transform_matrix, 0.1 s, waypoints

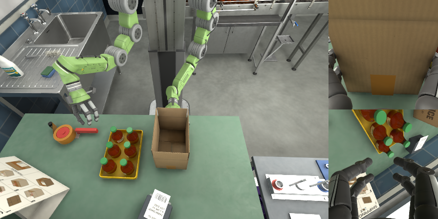R 611 -336 250, 57 24 -79, 28 84 47, 40, tips 18 -28 147, 18 28 147, -18 28 146, -18 -28 146. L 537 50 78, 100 -1 0, -1 -100 0, 126, tips 18 87 137, 18 -88 137, -18 -88 138, -18 89 136. Base. Camera 1001 63 897, -57 -6 -82, -4 100 -5
right matrix: -0.772 0.283 0.569 0.611 0.487 0.839 0.243 -0.336 -0.409 0.465 -0.785 0.250; gripper: 0.040; thumb: 0.018 -0.028 0.147; index: 0.018 0.028 0.147; middle: -0.018 0.028 0.146; ring: -0.018 -0.028 0.146
left matrix: 0.001 -0.006 1.000 0.537 -0.003 -1.000 -0.006 0.050 1.000 -0.003 -0.001 0.078; gripper: 0.126; thumb: 0.018 0.087 0.137; index: 0.018 -0.088 0.137; middle: -0.018 -0.088 0.138; ring: -0.018 0.089 0.136
base: 0.000 0.000 0.000

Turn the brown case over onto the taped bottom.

right matrix: -0.770 0.296 0.565 0.611 0.495 0.836 0.237 -0.336 -0.402 0.462 -0.791 0.250; index: 0.018 0.029 0.147; ring: -0.018 -0.029 0.146
left matrix: 0.001 -0.008 1.000 0.535 0.004 -1.000 -0.008 0.050 1.000 0.004 -0.001 0.075; thumb: 0.018 0.088 0.137; index: 0.018 -0.089 0.137; middle: -0.018 -0.089 0.137; ring: -0.018 0.090 0.136
base: 0.001 -0.001 0.000
